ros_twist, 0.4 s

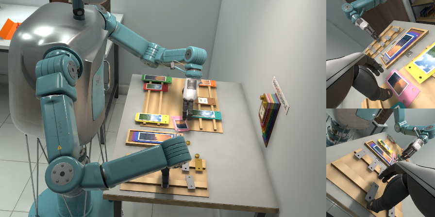R 414 -319 43, 0 2 -100, -1 100 2, 66, tips 15 6 124, 21 87 125, 4 87 125. L 478 6 62, 0 1 -100, -1 100 1, 50, tips 15 -14 124, 21 -79 125, 4 -79 125. Base. Camera 390 -1080 808, 0 83 -56, 100 5 7

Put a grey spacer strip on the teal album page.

right_twist: {linear: {x: 0.000, y: 0.000, z: 0.000}, angular: {x: 0.00, y: 0.00, z: 0.00}}
right_gripper: {position: 0.066}
right_thumb: {thumb_x: 0.000, thumb_y: 0.000, thumb_z: 0.000}
right_index: {index_x: 0.000, index_y: 0.000, index_z: 0.000}
right_middle: {middle_x: 0.000, middle_y: 0.000, middle_z: 0.000}
left_twist: {linear: {x: 0.023, y: 0.020, z: 0.000}, angular: {x: 0.00, y: 0.00, z: 0.00}}
left_gripper: {position: 0.057}
left_thumb: {thumb_x: 0.000, thumb_y: 0.012, thumb_z: 0.002}
left_index: {index_x: 0.000, index_y: -0.012, index_z: 0.000}
left_middle: {middle_x: 0.000, middle_y: -0.014, middle_z: 0.000}
cmd_vel: {linear: {x: 0.000, y: 0.000}, angular: {z: 0.000}}
